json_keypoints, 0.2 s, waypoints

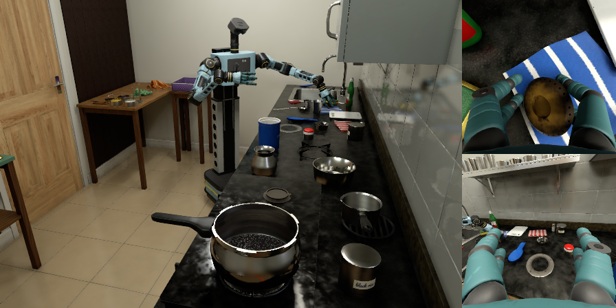R 539 -144 333, 48 87 -7, 87 -49 -5, 112, tips 19 -66 131, 19 66 131, -19 66 131, -19 -66 131. L 419 663 25, 45 29 -84, 53 -85 -1, 50, tips 18 33 131, 19 -33 131, -19 -34 132, -19 33 131. Base. Camera 2372 -1341 735, -81 45 -38, 49 87 -1
{"right": {"points": [481.2, -248.6, 341.7, 481.9, -111.9, 336.3, 596.7, -176.1, 330.2], "thumb": [18.6, -65.8, 131.2], "index": [18.6, 65.7, 131.2], "middle": [-18.6, 65.7, 131.2], "ring": [-18.6, -65.7, 131.2]}, "left": {"points": [364.5, 628.4, 126.0, 437.2, 633.7, 24.5, 400.5, 693.0, 25.3], "thumb": [18.2, 32.8, 131.4], "index": [18.6, -33.1, 131.3], "middle": [-18.6, -34.2, 131.7], "ring": [-18.6, 32.9, 131.0]}, "base": [0.0, 0.0, 0.000]}

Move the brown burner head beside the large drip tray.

{"right": {"points": [482.4, -247.9, 341.2, 483.1, -111.1, 335.8, 597.9, -175.3, 329.6]}, "left": {"points": [373.7, 635.2, 130.7, 433.0, 641.2, 23.4, 405.6, 685.6, 23.4], "thumb": [18.2, 22.8, 129.4], "index": [18.6, -18.1, 128.3], "middle": [-18.6, -18.2, 128.7], "ring": [-18.6, 19.9, 129.0]}, "base": [0.1, 0.0, 0.000]}
